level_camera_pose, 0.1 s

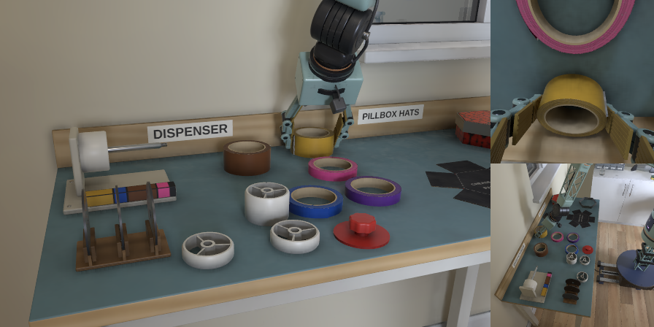R 160 315 1058, -3 80 60, -100 0 -6, 102. Camera 350, 0 34 94, 100 0 0
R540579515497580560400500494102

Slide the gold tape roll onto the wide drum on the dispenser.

R540577515497580560400500494091
